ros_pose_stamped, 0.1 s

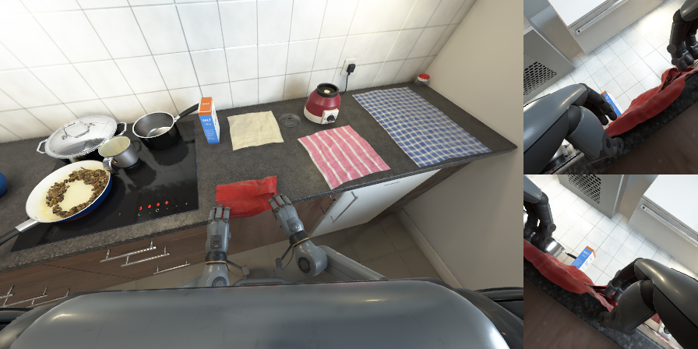R 405 -56 908, 76 31 -57, 53 21 82, 26, tips 17 25 124, 25 67 125, 6 68 124, -14 67 121. L 373 119 906, 82 2 -57, -57 -1 -82, 31, tips 17 -24 123, 26 -70 124, 6 -73 124, -15 -69 121. Base. Head -2 55. Camera 122 -2 1520, 57 -2 -82, -3 -100 0
right_pose: {position: {x: 0.4049, y: -0.0563, z: 0.9077}, orientation: {x: 0.498, y: 0.733, z: 0.386, w: 0.257}}
right_gripper: {position: 0.0259}
right_thumb: {thumb_x: 0.0166, thumb_y: 0.0248, thumb_z: 0.1237}
right_index: {index_x: 0.0253, index_y: 0.0667, index_z: 0.1249}
right_middle: {middle_x: 0.0056, middle_y: 0.0677, middle_z: 0.1245}
right_ring: {ring_x: -0.0144, ring_y: 0.0669, ring_z: 0.1211}
left_pose: {position: {x: 0.3731, y: 0.1195, z: 0.9059}, orientation: {x: -0.634, y: 0.619, z: -0.322, w: 0.332}}
left_gripper: {position: 0.0312}
left_thumb: {thumb_x: 0.0169, thumb_y: -0.0239, thumb_z: 0.1229}
left_index: {index_x: 0.0257, index_y: -0.0703, index_z: 0.1243}
left_middle: {middle_x: 0.0056, middle_y: -0.0729, middle_z: 0.1243}
left_ring: {ring_x: -0.0146, ring_y: -0.0691, ring_z: 0.1213}
base: {forward: 0.0000, left: 0.0000, turn_left: 0.000}
head: {pan: -0.033, tilt: 0.961}

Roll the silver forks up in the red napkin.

right_pose: {position: {x: 0.4040, y: -0.0563, z: 0.9096}, orientation: {x: 0.498, y: 0.733, z: 0.386, w: 0.257}}
right_gripper: {position: 0.0175}
right_thumb: {thumb_x: 0.0166, thumb_y: 0.0298, thumb_z: 0.1237}
right_index: {index_x: 0.0253, index_y: 0.0617, index_z: 0.1249}
right_middle: {middle_x: 0.0056, middle_y: 0.0627, middle_z: 0.1245}
right_ring: {ring_x: -0.0144, ring_y: 0.0619, ring_z: 0.1211}
left_pose: {position: {x: 0.3711, y: 0.1196, z: 0.9079}, orientation: {x: -0.634, y: 0.619, z: -0.322, w: 0.333}}
left_gripper: {position: 0.0258}
left_thumb: {thumb_x: 0.0169, thumb_y: -0.0271, thumb_z: 0.1231}
left_index: {index_x: 0.0257, index_y: -0.0683, index_z: 0.1243}
left_middle: {middle_x: 0.0056, middle_y: -0.0717, middle_z: 0.1243}
left_ring: {ring_x: -0.0147, ring_y: -0.0678, ring_z: 0.1213}
base: {forward: -0.0001, left: 0.0000, turn_left: 0.000}
